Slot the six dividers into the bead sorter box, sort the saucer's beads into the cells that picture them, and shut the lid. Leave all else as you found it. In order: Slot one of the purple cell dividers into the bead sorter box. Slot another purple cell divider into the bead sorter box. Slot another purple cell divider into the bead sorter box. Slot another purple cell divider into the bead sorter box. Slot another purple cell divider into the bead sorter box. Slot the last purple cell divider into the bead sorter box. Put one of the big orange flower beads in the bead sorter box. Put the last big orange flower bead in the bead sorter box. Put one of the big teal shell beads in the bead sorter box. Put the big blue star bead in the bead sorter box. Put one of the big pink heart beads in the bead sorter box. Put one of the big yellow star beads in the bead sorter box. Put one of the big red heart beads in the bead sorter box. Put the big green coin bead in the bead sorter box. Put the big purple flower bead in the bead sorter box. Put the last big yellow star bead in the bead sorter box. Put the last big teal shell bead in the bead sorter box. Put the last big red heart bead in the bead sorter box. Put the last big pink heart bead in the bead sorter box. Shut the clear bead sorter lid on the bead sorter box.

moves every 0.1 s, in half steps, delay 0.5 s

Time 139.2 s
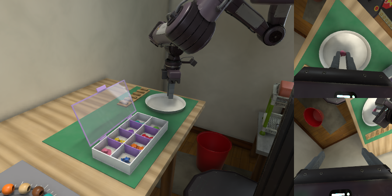C526 R556533490482597519422497438110e647527487 L529592444500600500509500400017e529512370

L452494411499518502500e491426435
L450492410498518499500
L450492410500518500500
L453494410500518500500
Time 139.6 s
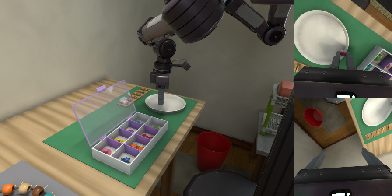C526 R556532489482596519422498438110e647527487 L515590421500600500493500400017e526502352

L453492410500518500500
L450492410500518500500
L450492410500518500500
L453494410499516502500
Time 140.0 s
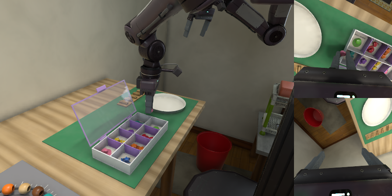C526 R556532490482596519422498438110e647527487 L505588404500600500481500402017e524488338

L453498412499516502500
L457508419500516500500
L472534442500510500500
L488558471
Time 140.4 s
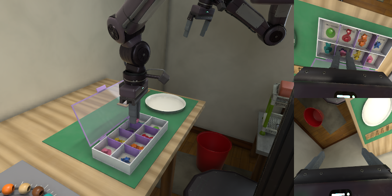C526 R556532490482596519422498438110e647527487 L492586381500600500466500406017e525474330

L500558491
L503542499499500502512
L504522502
hold
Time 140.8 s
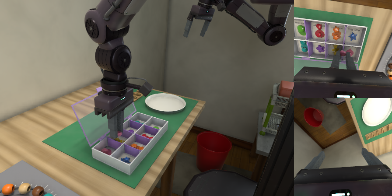C526 R556532490482596519422498438110e647527487 L481586362500600500454500411017e525466327

hold
L504498500
hold
hold
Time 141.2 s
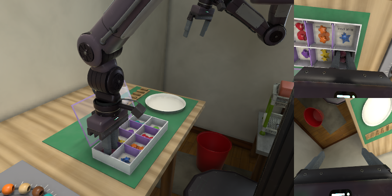C526 R556532490482596519422498438110e647527487 L479598358500600500452500412017e526475329

hold
L504470500
L504440500500500500524
L503416499
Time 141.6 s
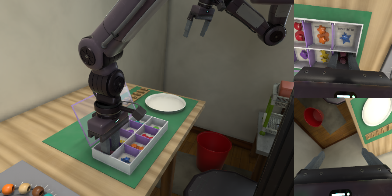C526 R556532490482596519422498438110e647527487 L479598358500600500452500412029e526475330

L504402500
L504394502
L501394503
L497398514
L493410530
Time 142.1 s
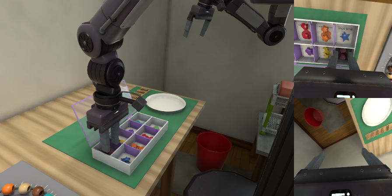C526 R556532490482596519422498438110e647527487 L479592358500600500452500412029e525470328

L482444560
L471478589
L469496599e470648536
L469502597e463626557
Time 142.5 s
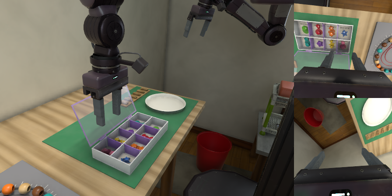C526 R556532490482596519422498438110e647527487 L479567358500600500452500412053e526450325

L475500582e465580558
L486498561e469544549
L497498532e482520529
L502500510
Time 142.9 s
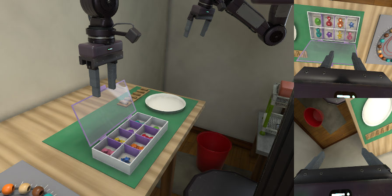C526 R557532490482596519422498438110e647527487 L473556373499600500453500412053e525455326

hold
hold
L504516500e496498503
L505528498e495500504
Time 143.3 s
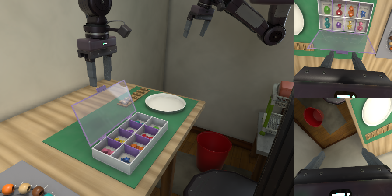C526 R556533490482596519422498438110e647527487 L468556389500600500452500412053e518473337

L505524498e497504505
L506516501
L506508501
hold
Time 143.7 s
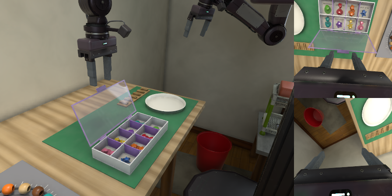C526 R556532489482596519422498438110e647527487 L468557389500600500452500412053e517474338

hold
L504500502500500500497
L504500502500500500496
hold
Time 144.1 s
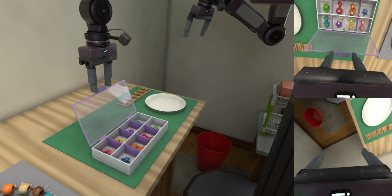C526 R556532490482596519422498438110e647527487 L468562389500600500452500412053e517473338

hold
L504498500500500500497
hold
L504500502500500500497
hold
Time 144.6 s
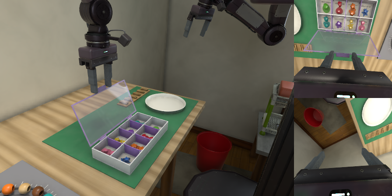C526 R556532490482596519422498438110e647527487 L468562389500600500452500412049e517474338

L506500501500500500497
hold
L504500500500500500497
hold
